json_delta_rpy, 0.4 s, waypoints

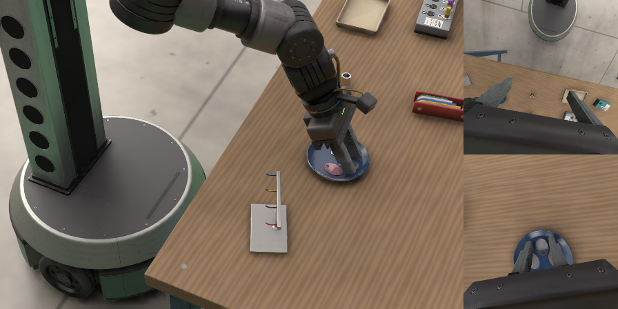R 719 -242 21, 47 3 -88, 6 -100 0, 31. L 456 -34 269, 0 0 -100, 0 100 0, 110. Camera 902 -1183 1013, -28 63 -73, 91 42 2

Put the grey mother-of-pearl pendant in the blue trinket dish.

{"right": {"position": {"x": -0.1, "y": -0.1, "z": 7.7}, "rotation": {"roll": 0.0, "pitch": 0.0, "yaw": -0.1}}, "left": {"position": {"x": -0.1, "y": -0.3, "z": -0.1}}}
